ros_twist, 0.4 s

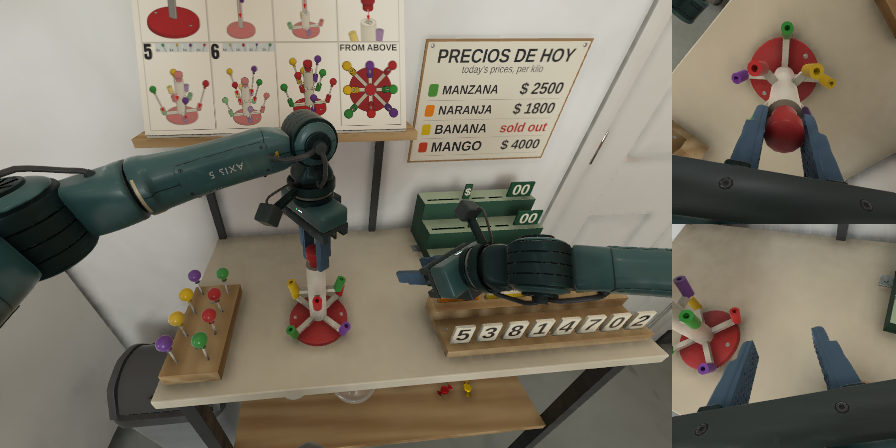R 474 -184 136, 66 39 -64, 51 -86 0, 52. L 481 -2 173, 1 0 -100, 82 57 0, 30. Base. Head -5 35. Camera 117 -7 500, 81 -7 -58, -8 -100 0

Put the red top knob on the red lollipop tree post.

right_twist: {linear: {x: 0.000, y: 0.000, z: 0.000}, angular: {x: 0.00, y: 0.00, z: 0.00}}
right_gripper: {position: 0.052}
left_twist: {linear: {x: 0.002, y: -0.003, z: 0.000}, angular: {x: 0.00, y: 0.00, z: 0.01}}
left_gripper: {position: 0.043}
cmd_vel: {linear: {x: 0.000, y: 0.000}, angular: {z: 0.000}}
head: {pan: 0.00, tilt: 0.00}
